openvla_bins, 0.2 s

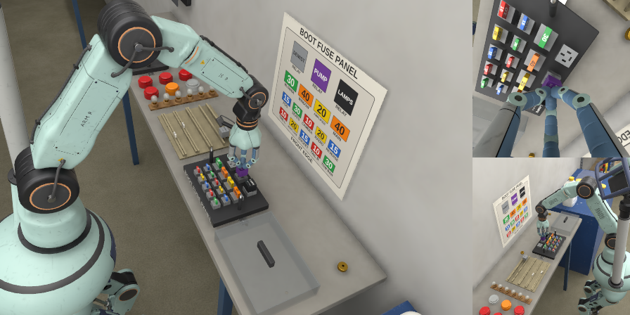R 19 16 1119, -6 72 69, 90 -26 35, 0, tips 0 -8 147, 6 4 148, -8 4 148. Base. Camera 1753, 7 -72 -69

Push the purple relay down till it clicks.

128 130 130 128 128 128 0 128 129 126 125 126 126 131 127 126 128 128 128
